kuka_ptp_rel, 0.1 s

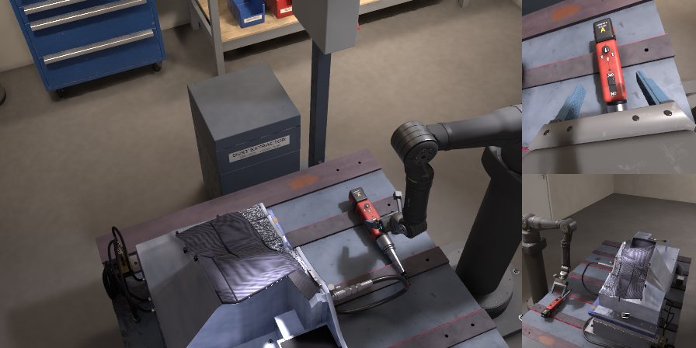R joints 3 89 96 -100 46 7, 380 -180 119, 2 -71 -70, -100 -3 0, 94. Camera 1190 864 1835, -22 -62 -75, -93 37 -4

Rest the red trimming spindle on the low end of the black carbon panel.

PTP_REL {A1 0.20, A2 0.70, A3 -0.81, A4 0.41, A5 -0.02, A6 -0.19}
